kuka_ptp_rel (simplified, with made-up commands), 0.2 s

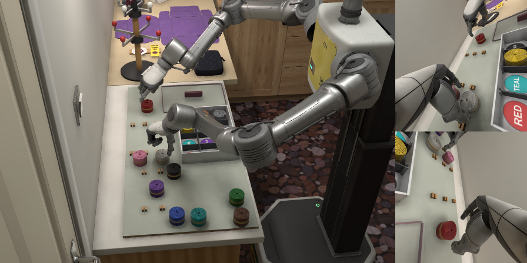R joints 52 60 -72 99 38 -40 15, 729 -297 88, 29 -30 -91, 68 73 -2, 39, tips 12 12 134, 16 89 135, 7 47 80, -11 44 71. L joints 68 41 -85 97 49 -41 42, 686 35 76, 0 0 -100, -72 70 0, 40, tips 12 -12 134, 16 -89 135, 7 -47 80, -11 -44 71. Torso joints 780. Base. Camera 698 1384 1217, -8 -78 -62, -99 10 0

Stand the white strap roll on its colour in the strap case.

R: PTP_REL {A1 -0.86, A2 -0.77, A3 0.38, A4 -1.00, A5 -1.55, A6 0.14, A7 0.85}
R: GRIP(39.3)
L: GRIP(39.9)
